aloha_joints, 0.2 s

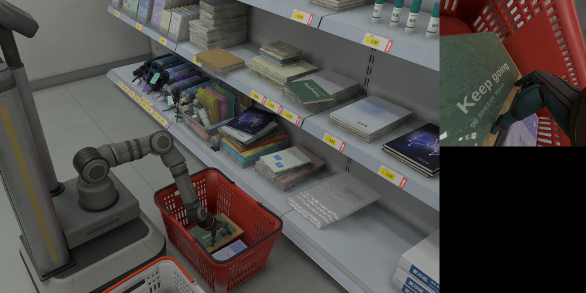R joints 2 84 -35 94 -32 -44 34, 463 -234 93, 2 -21 -98, 100 2 1, 60, tips 12 -10 103, 12 88 104, 5 37 62. Torso joints 9. Base. Camera -276 -1178 1378, 51 66 -56, 79 -61 0
[0.036, 1.462, -0.608, 1.642, -0.560, -0.764, 0.587, 0.74, 0.012, -0.010, 0.103, 0.012, 0.088, 0.104, 0.005, 0.037, 0.062, 0.009, 0.000, 0.000, 0.000]

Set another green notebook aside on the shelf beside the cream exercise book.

[-0.025, 1.457, -0.604, 1.686, -0.507, -0.764, 0.577, 0.74, 0.012, -0.010, 0.103, 0.013, 0.090, 0.103, 0.005, 0.037, 0.062, 0.010, 0.000, 0.000, 0.000]
